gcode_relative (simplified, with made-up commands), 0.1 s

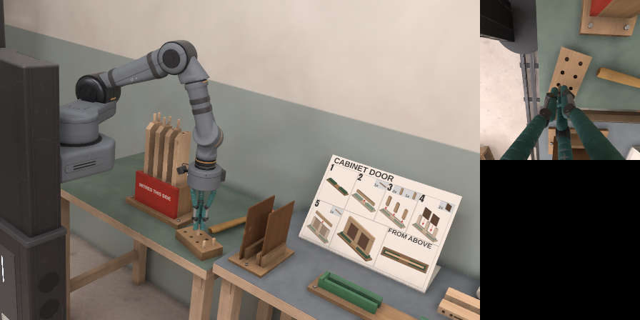R 324 -269 808, 0 0 -100, 70 72 0, 8. Base. Camera -655 -1073 1503, 77 54 -34, 60 -79 12

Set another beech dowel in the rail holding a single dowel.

G91 G1 X1.6 Y9.0 Z17.6 A0.1 B0.1 C0.4 S0.2
